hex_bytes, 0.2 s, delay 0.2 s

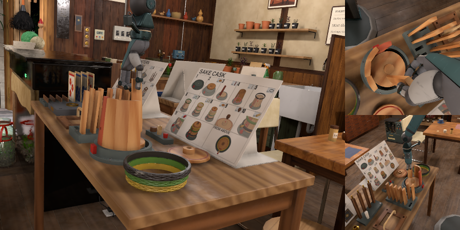R -82 110 912, 47 80 -38, -62 60 50, 6, tips 19 59 116, 23 79 99, 3 81 105. Base. Camera 323, 2 20 98, 100 -9 0

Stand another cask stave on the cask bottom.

8537918DE7FF7E17DCFFF800800800800800800800800800800800800
